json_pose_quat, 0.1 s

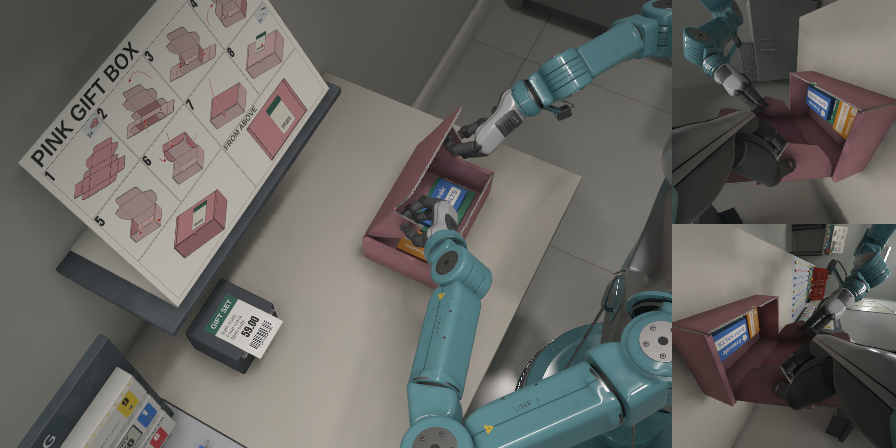R 505 -85 162, 77 1 -64, -1 100 0, 0, tips 16 43 122, 21 56 124, 4 55 122. L 503 110 162, 77 0 -64, 0 100 0, 0, tips 17 -43 121, 21 -56 124, 4 -55 122. Base. Camera 218 701 1377, 28 -39 -88, -87 -49 -7
{"right": {"position": [0.505, -0.085, 0.162], "rotation": [0.425, -0.007, 0.905, 0.002], "gripper": 0.000, "thumb": [0.016, 0.043, 0.122], "index": [0.021, 0.056, 0.124], "middle": [0.004, 0.055, 0.122]}, "left": {"position": [0.503, 0.110, 0.162], "rotation": [0.423, 0.000, 0.906, 0.000], "gripper": 0.000, "thumb": [0.017, -0.043, 0.121], "index": [0.021, -0.056, 0.124], "middle": [0.004, -0.055, 0.122]}, "base": [0.000, 0.000, 0.000]}

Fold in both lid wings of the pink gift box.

{"right": {"position": [0.506, -0.086, 0.144], "rotation": [0.458, -0.027, 0.889, -0.009], "thumb": [0.017, 0.060, 0.115], "index": [0.020, 0.043, 0.118], "middle": [0.004, 0.054, 0.122]}, "left": {"position": [0.503, 0.112, 0.144], "rotation": [0.455, 0.015, 0.890, 0.011], "thumb": [0.018, -0.059, 0.114], "index": [0.020, -0.043, 0.119], "middle": [0.004, -0.053, 0.122]}}
